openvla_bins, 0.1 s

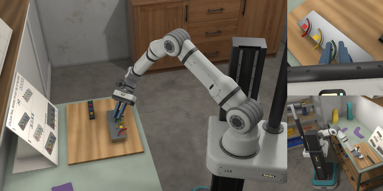R -132 101 1672, -36 92 -13, -86 -27 44, 16. Base. Camera 1877, -4 -82 -57

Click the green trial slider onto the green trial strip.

129 122 127 128 128 128 36 128 128 128
